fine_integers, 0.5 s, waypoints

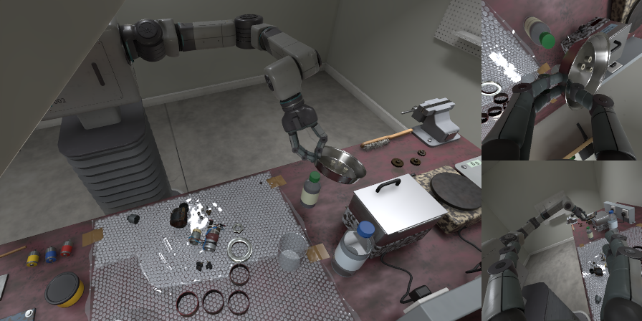R 418 -54 479, -6 100 -7, 93 3 -37, 126, tips 0 -75 146, 12 74 147, -12 74 147. L 555 612 258, 49 27 -83, 38 78 49, 0, tips 0 9 145, 12 -6 146, -12 -6 146. Camera 997 254 800, -66 21 -72, 33 94 -2
41827,-5443,47946,-13917,-10004,-8515,12610,0,-7488,14559,1152,7362,14675,-1152,7362,14675,55459,61205,25798,7119,25609,5736,0,0,937,14495,1151,-617,14557,-1152,-627,14573

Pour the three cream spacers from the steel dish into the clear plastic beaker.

41810,-5496,47950,-13899,-10009,-8533,12610,0,-7487,14560,1151,7361,14675,-1151,7360,14675,63732,51034,25671,3546,25616,3422,0,0,-1466,13110,1151,1096,13691,-1152,1130,13714
